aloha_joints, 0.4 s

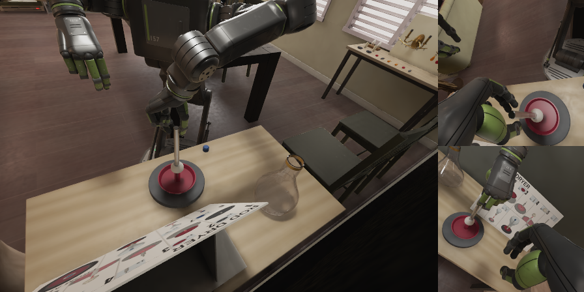R joints 103 40 -81 114 -95 71 -144, 445 -55 1088, 0 -1 -100, 74 67 -1, 19, tips 15 30 124, 24 64 125, 6 64 125, -10 40 66, -21 39 59. L joints 118 33 -123 84 -39 70 103, 483 149 1015, 7 20 -98, 35 91 21, 23, tips 15 -28 124, 24 -66 126, 6 -65 125, -10 -40 66, -22 -39 60. Torso joints 407. Base. Camera 869 276 1379, -70 -1 -71, -15 98 13
[2.064, 0.568, -2.152, 1.459, -0.681, 1.226, 1.798, 0.24, 0.015, -0.028, 0.124, 0.024, -0.066, 0.126, 0.006, -0.065, 0.125, -0.010, -0.040, 0.066, -0.022, -0.039, 0.060, 1.791, 0.699, -1.420, 1.996, -1.666, 1.240, -2.514, 0.20, 0.015, 0.030, 0.124, 0.024, 0.064, 0.125, 0.006, 0.064, 0.125, -0.010, 0.040, 0.066, -0.021, 0.039, 0.059, 0.407, 0.000, 0.000, 0.000]

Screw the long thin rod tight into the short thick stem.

[2.281, 0.594, -2.401, 1.700, -0.778, 0.792, 2.635, 0.15, 0.015, -0.032, 0.124, 0.024, -0.060, 0.125, 0.006, -0.060, 0.125, -0.010, -0.040, 0.066, -0.021, -0.039, 0.059, 1.790, 0.699, -1.421, 1.994, -1.666, 1.240, -2.515, 0.21, 0.015, 0.030, 0.124, 0.024, 0.064, 0.125, 0.006, 0.063, 0.126, -0.010, 0.040, 0.066, -0.021, 0.039, 0.059, 0.407, 0.000, 0.000, 0.000]
